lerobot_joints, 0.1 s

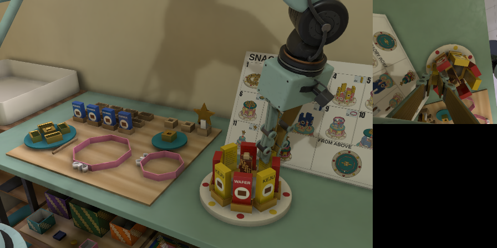R joints 42 31 113 22 42 -120, 580 -386 105, 13 23 -96, -87 50 0, 17. Torso joints 19. Camera -140 -580 551, 77 45 -45, 49 -87 -4
{"j1.pos": 42.5, "j2.pos": 30.6, "j3.pos": 112.9, "j4.pos": 22.5, "j5.pos": 42.1, "j6.pos": -120.1, "grip.pos": 10, "t1.pos": 18.7}

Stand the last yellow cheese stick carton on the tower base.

{"j1.pos": 42.5, "j2.pos": 30.7, "j3.pos": 113.0, "j4.pos": 22.6, "j5.pos": 41.9, "j6.pos": -120.3, "grip.pos": 16, "t1.pos": 18.6}
